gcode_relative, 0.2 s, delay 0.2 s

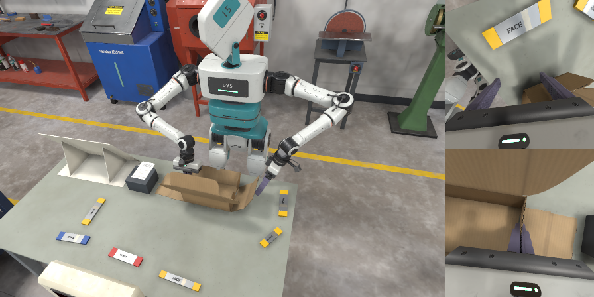R 514 -116 818, 29 0 -96, 0 -100 0, 2. L 423 234 849, 17 -40 -90, 96 -13 24, 110. Base. Camera 1276 380 1869, -70 -27 -67, -30 95 -7

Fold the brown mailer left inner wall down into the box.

T1 G91 G1 X0.0 Y0.0 Z0.0 A0.0 B0.0 C0.0 S0.0
T2 G91 G1 X0.6 Y-27.4 Z15.1 A0.5 B-5.7 C0.4 S109.6
